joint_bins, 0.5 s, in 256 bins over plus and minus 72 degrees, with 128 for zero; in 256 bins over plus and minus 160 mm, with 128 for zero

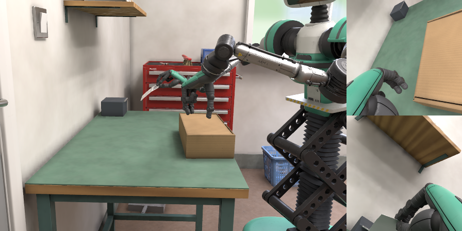R joints 7 79 -30 107 -55 -53 129, 569 -458 937, 84 -27 -47, 45 -12 88, 0, tips 14 38 124, 23 49 125, 6 52 125, -10 43 56, -22 42 51. L joints 69 38 -45 76 83 -79 -40, 602 186 939, 0 2 -100, -43 90 2, 63, tips 15 -7 124, 24 -86 125, 6 -86 125, -10 -41 66, -22 -39 60. Torso joints 235. Base. Camera 959 1110 1152, -28 -93 -22, -96 28 2

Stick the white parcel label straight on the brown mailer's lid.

127 117 125 157 133 109 96 1 128 128 128 128 128 128 128 128 128 128 128 128 128 128 128 134 114 118 125 125 115 117 108 128 123 128 128 132 128 128 130 128 128 128 127 128 128 128 128 128 128 128
